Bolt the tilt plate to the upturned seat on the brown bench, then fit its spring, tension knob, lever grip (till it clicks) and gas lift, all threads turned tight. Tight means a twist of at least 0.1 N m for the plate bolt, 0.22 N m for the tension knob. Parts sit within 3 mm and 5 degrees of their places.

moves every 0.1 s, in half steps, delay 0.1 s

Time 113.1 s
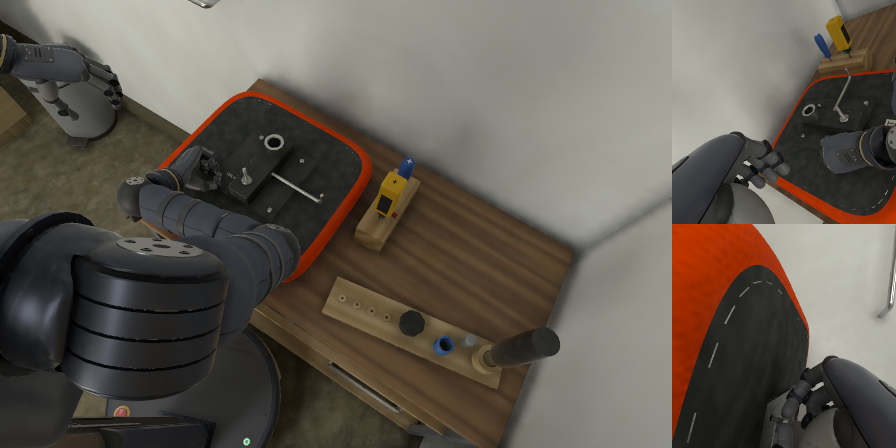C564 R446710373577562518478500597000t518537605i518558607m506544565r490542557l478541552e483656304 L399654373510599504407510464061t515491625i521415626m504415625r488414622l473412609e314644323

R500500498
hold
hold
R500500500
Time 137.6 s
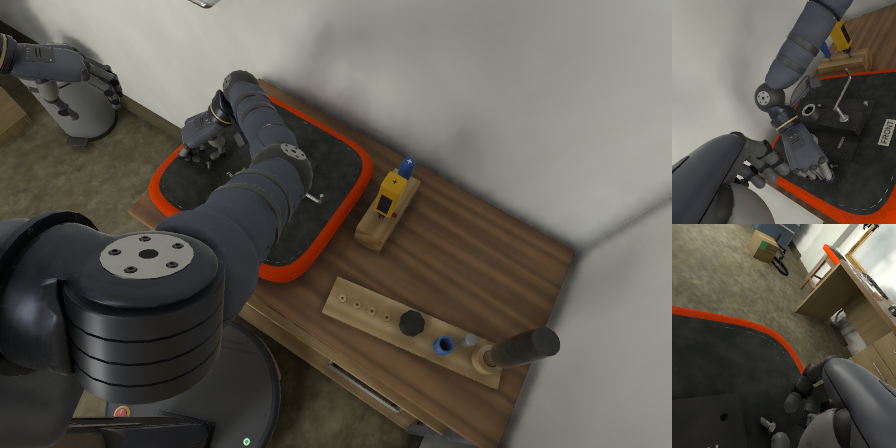C564 R435711384494600499405494470011t517528606i517565608m506544574r490540566l478539559e486635328 L399654373510599504407510464061t515491625i521415626m504415625r488414622l473412609e314644323

hold
hold
R502500500500506498500
R502504498498514498500
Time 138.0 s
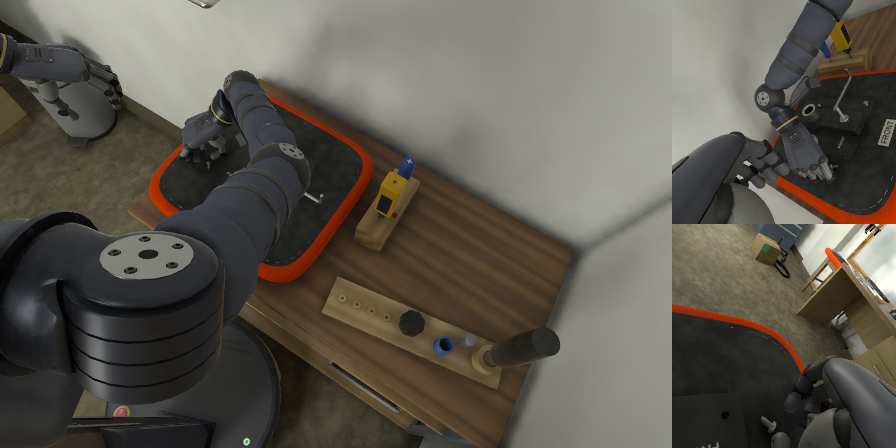C564 R435710384494600499404494472011t517528606i517565608m506544574r490540566l478539559e487635328 L399654373510599504407510464061t515491625i521415626m504415625r488414622l473412609e314644323

R504506498498520500500
R504506498500524500500
R504504498500524500500e533508482
R504504498500522500500
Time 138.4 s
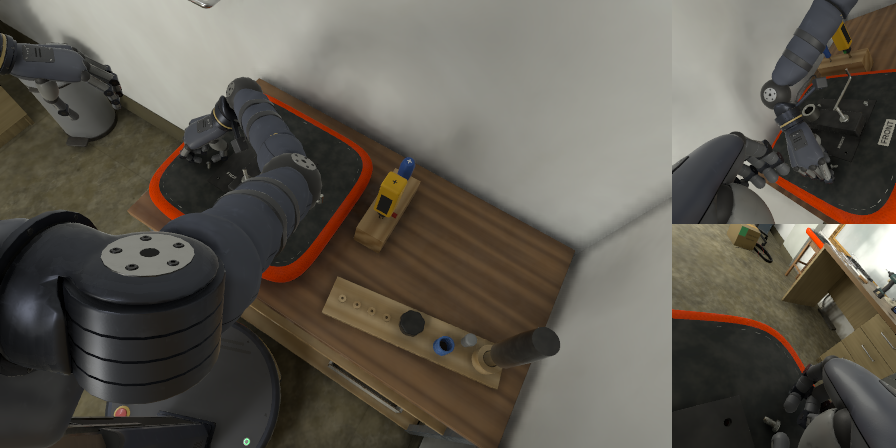C564 R436712383494600499401494488011t517528606i517565608m506544574r490540566l478539559e493637324 L399654373510599504407510464061t515491625i521415626m504415625r488414622l473412609e314644323

R502506498500518500500
R500508498500512500500
R500508498500508500500
R502510500
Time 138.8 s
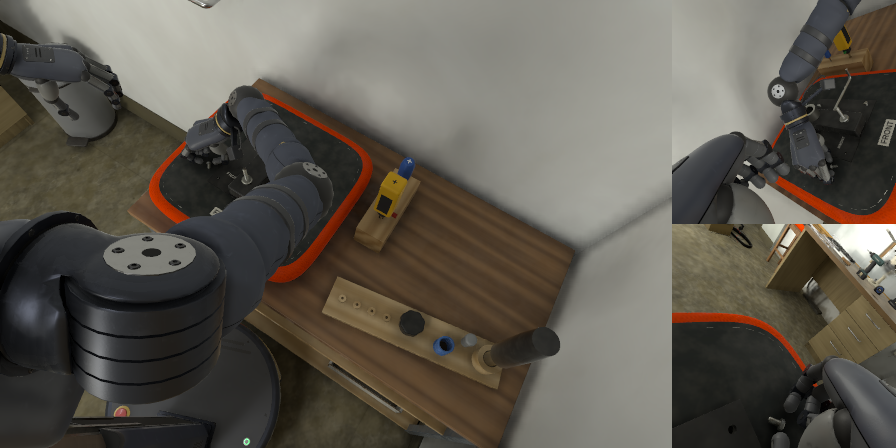C564 R436713383494600499400494498011t517528606i517565608m506544574r490540566l478539559e495638322 L399654373510599504407510464061t515491625i521415626m504415625r488414622l473412609e314644323

R502508500
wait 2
Rt500500501
Rt500504501i501496500
Rt500505500i501495500
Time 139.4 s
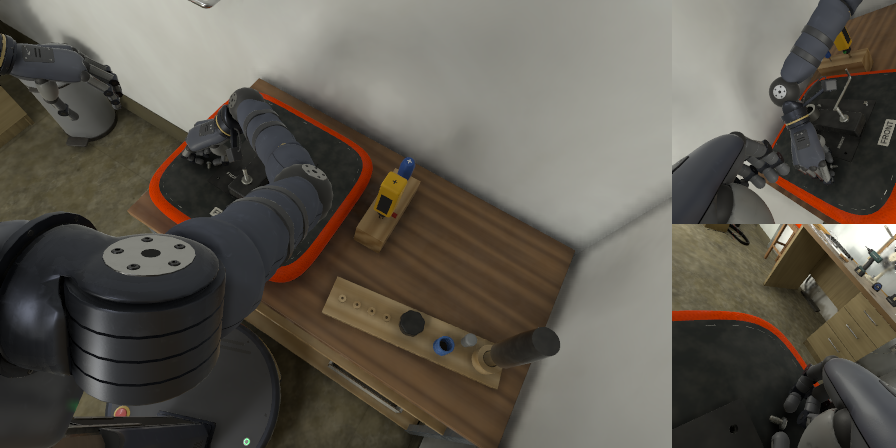C564 R436714383495600499400495499010t518529606i517565608m506544574r490540566l478539559e495638322 L399654373510599504407510464061t515491625i521415626m504415625r488414622l473412609e314644323

Ri501495500
R500504498t500503500i500495500
Ri500495500
Rt500502500i500495500
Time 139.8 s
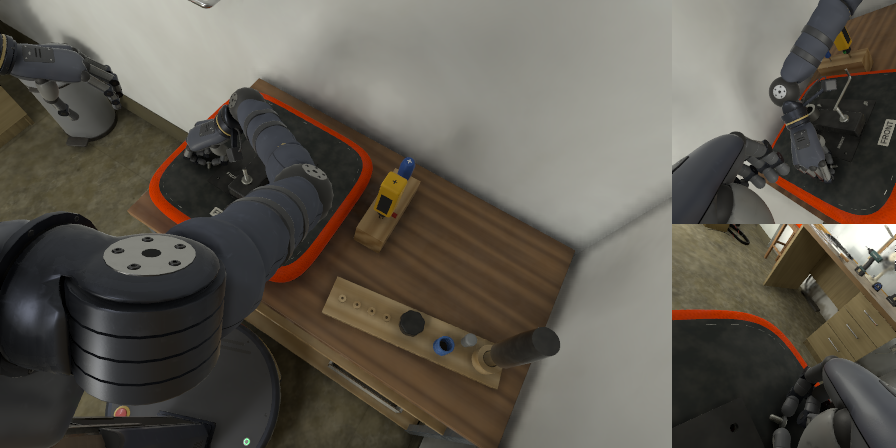C564 R437714383495600499400495499004t518533606i518559608m506544574r490540566l478539559e495638322 L399654373510599504407510464061t515491625i521415626m504415625r488414622l473412609e314644323

Rt500503500i501495500
Rt500499500i500499500
Rt500502498i500498498m500500499r500500499
Rt501503498i501497497m500500497r500500497l501500497
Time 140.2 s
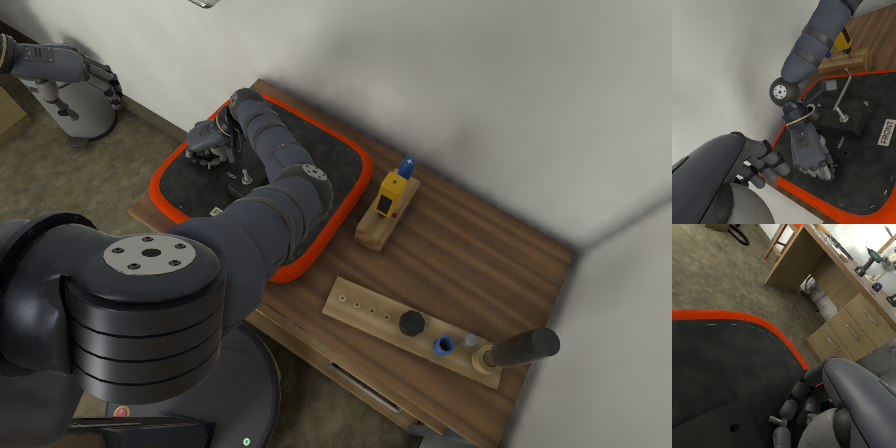C564 R436714383494600499400494499001t517533607i519556609m506544574r490540566l478539559e495639321 L399654373510599504407510464061t515491625i521415626m504415625r488414622l473412609e314644323

R500500500
R500496500t501503499i501496499m500500497r500500497
R500492500m500500497r500500497l501500498
R500488500t500503499m500500497r500500497l500500498
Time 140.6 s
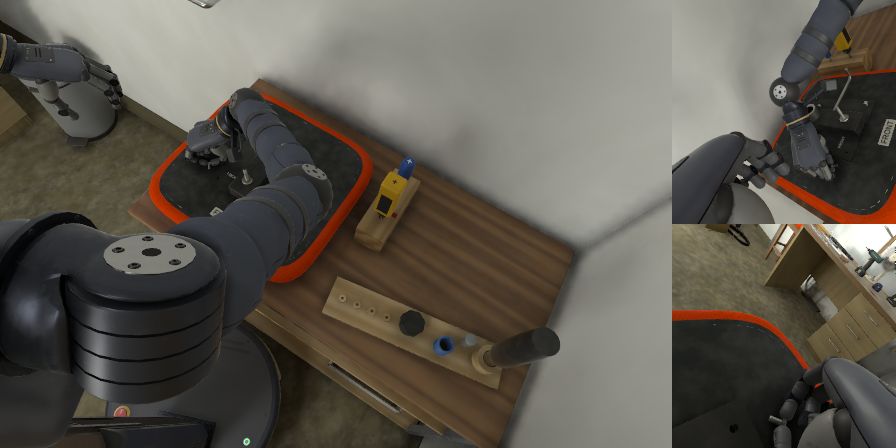C564 R436713383494600499400494499000t518534606i519555608m507544570r490540563l479539556e495638321 L399654373510599504407510464061t515491625i521415626m504415625r488414622l473412609e314644323

R500486500t500504498i500496498m500500497r500500497l500500498
R500484500
R500484500m500500497r500501498l500501498
R500484500
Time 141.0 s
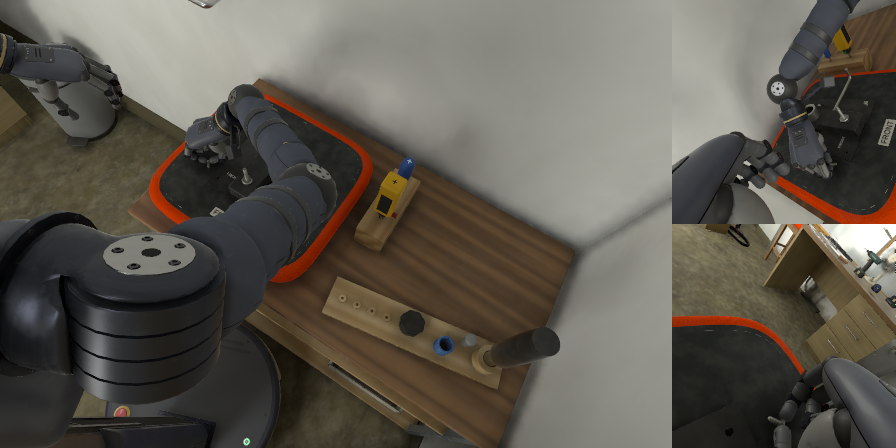C564 R436710383494600499400494499000t518535606i519555608m507544567r490540560l479539554e497638321 L399654373510599504407510464061t515491625i521415626m504415625r488414622l473412609e314644323

R500486500
R500492500i501496498m500501499r499501499l500501499
hold
hold
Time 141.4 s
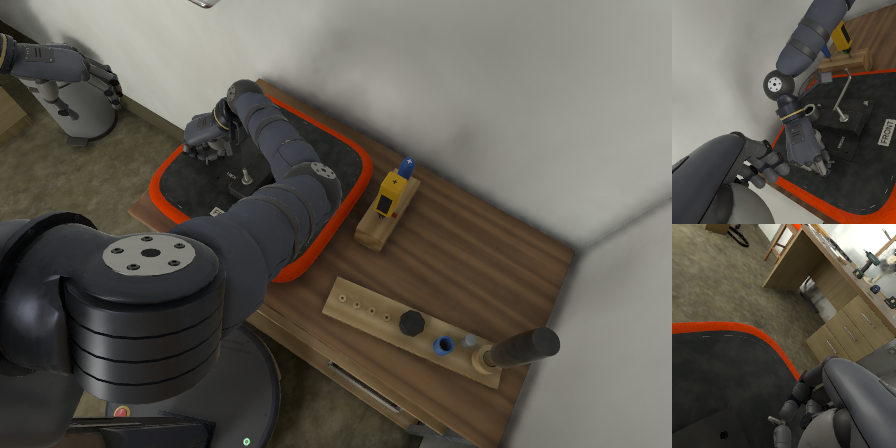C564 R436708383494600499400494499000t518535606i519555608m507544565r490541559l479540553e498637321 L399654373510599504407510464061t515491625i521415626m504415625r488414622l473412609e314644323

R504498498502510496500t500504499r500501499
R508494494505520490500
R511494489507526488500
R509492489507528488500e539488484
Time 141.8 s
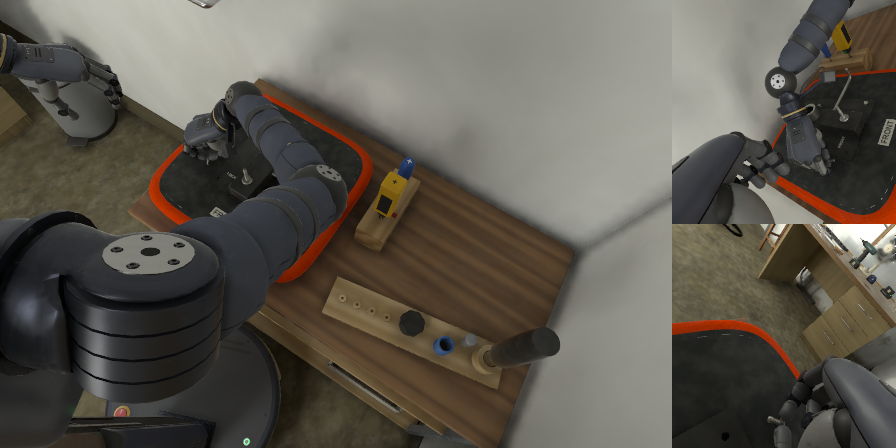C564 R438707383500600502400499509000t517535606i519555608m507545565r490542557l478541552e504637318 L399654373510599504407510464061t515491625i521415626m504415625r488414622l473412609e314644323

R509492489507530488500e535486488
R509494489507532486500
R509496489507532486500
R509494489509530487500
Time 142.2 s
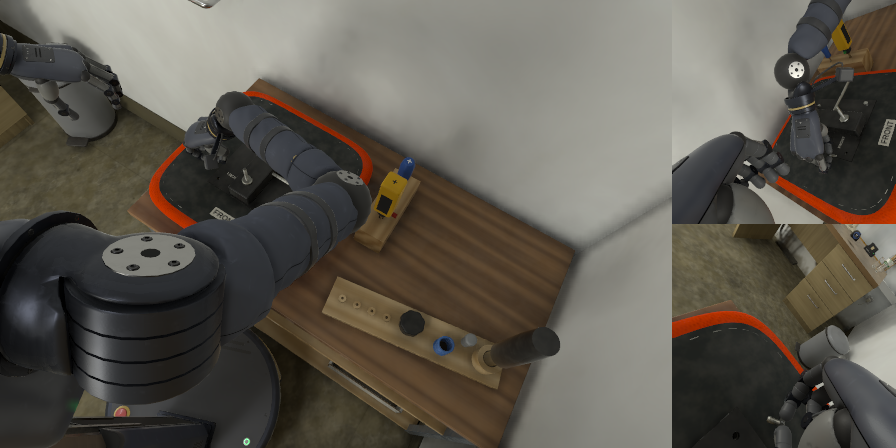C564 R440706381510599506405507529000t517535606i519555608m507545565r490542557l478541552e509635316 L399654373510599504407510464061t515491625i521415626m504415625r488414622l473412609e314644323

R509496489509530487500
R511498489511532487500
R510498491513532487500
R510502491513530487500
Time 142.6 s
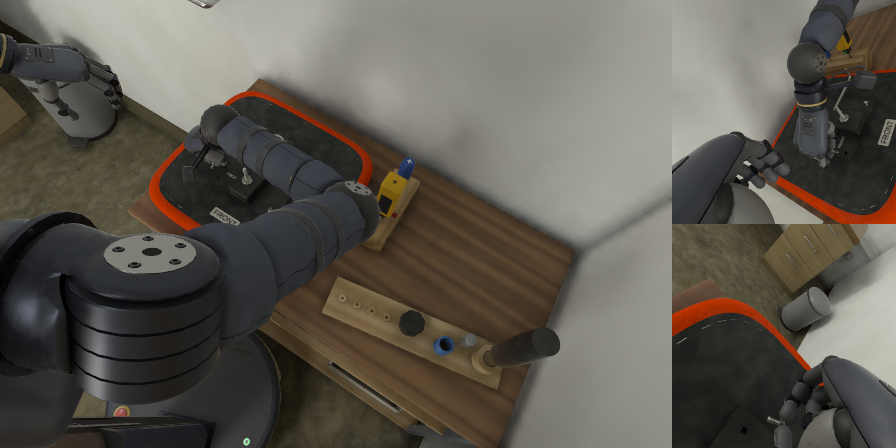C564 R443705378522597510417513554000t517535606i519555608m507545565r490542557l478541552e512638311 L399654373510599504407510464061t515491625i521415626m504415625r488414622l473412609e314644323

R508506494515530489500
R506508494520528491500
R506510494522524493500
R506512494520522493500
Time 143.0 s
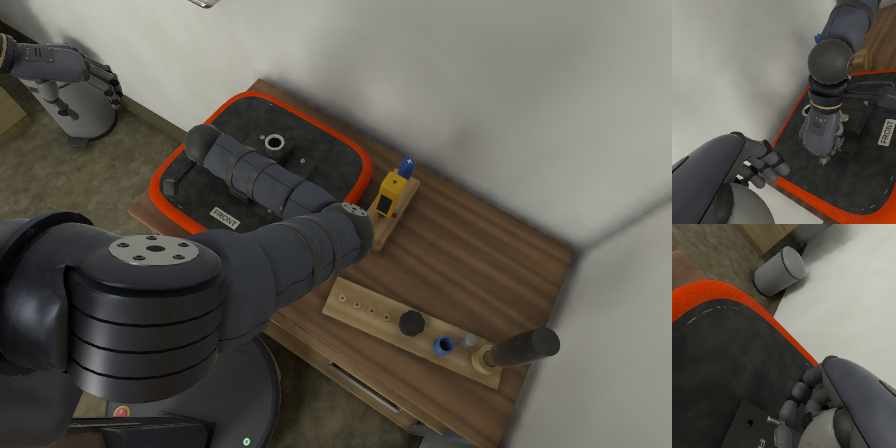C564 R445706377531594515430512570000t517535606i519555608m507545565r490542557l478541552e510642306 L399654373510599504407510464061t515491625i521415626m504415625r488414622l473412609e314644323

R504514496512514495500
R502514498506506498500
R500510500504502498500
hold
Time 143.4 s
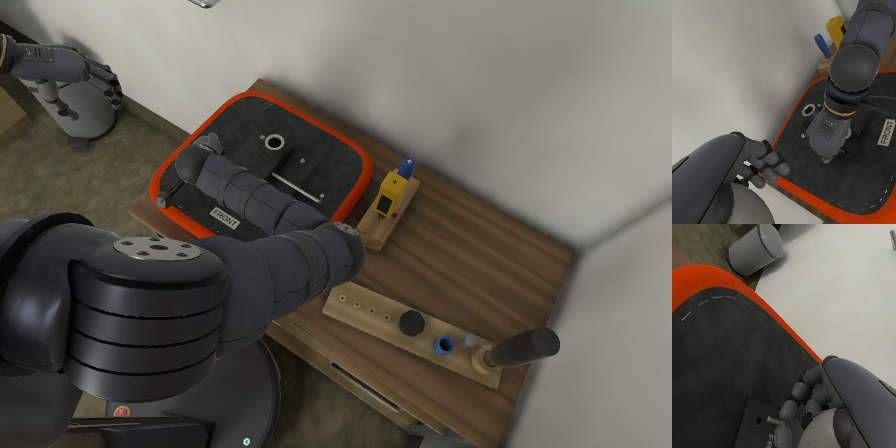C564 R446709376536591521439507579000t517535606i519555608m507545565r490542557l478541552e508647302 L399654373510599504407510464061t515491625i521415626m504415625r488414622l473412609e314644323

hold
hold
R502498498504504494500
R502498498509508487500
